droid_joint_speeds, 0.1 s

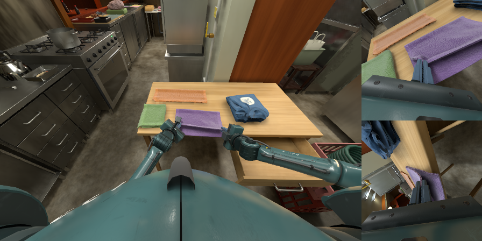R joints 36 58 -77 114 -12 -49 11, 490 -224 840, 84 11 -54, -55 18 -82, 3. L joints 5 1 -31 99 -14 -42 166, 525 12 845, 84 -28 -46, -50 -72 -48, 3. Torso joints 424. Base. Head 0 49. Camera 108 0 1350, 66 0 -75, 0 -100 0

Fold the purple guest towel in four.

[-0.13, -0.03, -0.01, -0.08, -0.27, 0.03, 0.16, 0.98, -0.09, 0.00, -0.01, -0.05, -0.10, 0.13, 0.05, 1.00, -0.001, 0.000, 0.000, 0.00, 0.00, 0.00]
